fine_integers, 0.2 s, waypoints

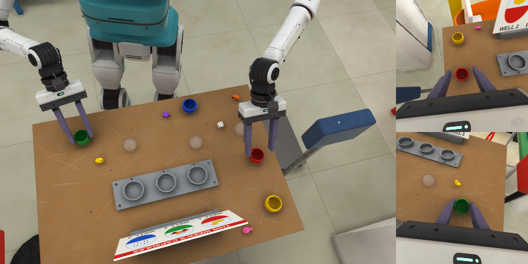R 471 -96 34, 55 30 -78, 48 -88 0, 46. L 480 466 70, 52 17 -84, 31 -95 0, 67. Base. Camera 835 212 925, -42 6 -91, -5 99 9
47086,-9592,3398,-27317,-6915,-9683,4621,48021,46567,6983,-28938,-4578,-8631,6731,0,0,0

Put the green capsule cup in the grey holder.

47796,-8139,6285,-27238,-7026,-9694,4379,48020,46578,6977,-28939,-4579,-8630,6731,-19,-5,0
